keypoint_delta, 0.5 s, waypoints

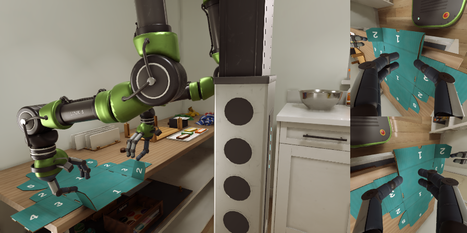R -172 318 847, -34 78 -53, -41 -62 -66, 31, tips 0 -20 143, 12 28 147, -12 28 147. L -311 316 624, 32 78 53, -42 62 -66, 30, tips 0 19 143, 12 -28 147, -12 -28 147. Base. Camera 407, -1 18 98, 100 3 0

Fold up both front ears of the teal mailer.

R500492499501502499497493493t500494503i500501500m500500500 L501493498502503498507491507t500508503i500500501m500500501 B500500500
